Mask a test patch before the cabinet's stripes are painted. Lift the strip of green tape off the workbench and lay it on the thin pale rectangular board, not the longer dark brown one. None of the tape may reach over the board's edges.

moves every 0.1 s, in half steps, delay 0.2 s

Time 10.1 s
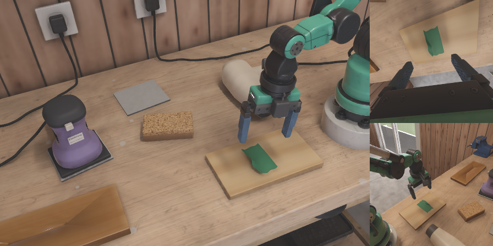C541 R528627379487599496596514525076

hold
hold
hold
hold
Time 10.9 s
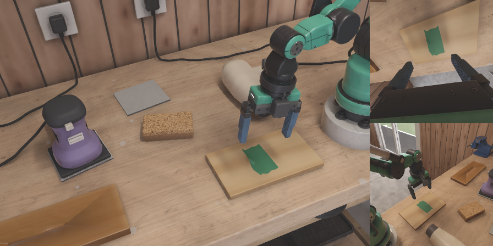C541 R528627379487599496596514525076

hold
hold
hold
hold
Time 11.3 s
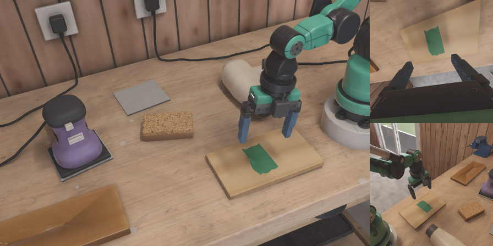C541 R528627379487599496596514525076

hold
hold
hold
hold
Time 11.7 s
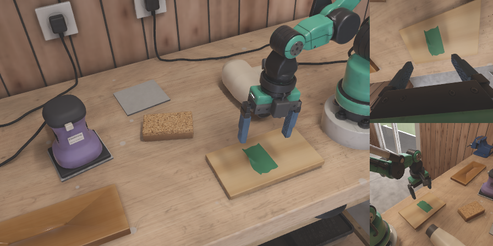C541 R528627379487599496596514525076

hold
hold
hold
hold
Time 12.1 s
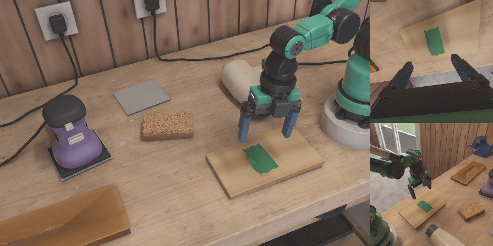C541 R528627379487599496596514525076

hold
R504528509503494493500
R506556519505488485500
R507570525507484482500
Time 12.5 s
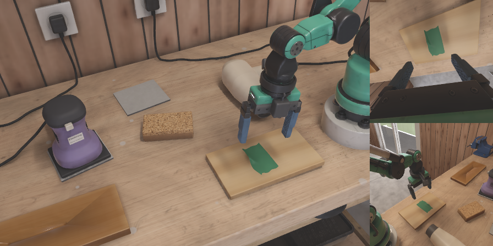C541 R528627379487599496596514525076

R509570525507486482500
R507556515504492489500
R503540506
R500524502
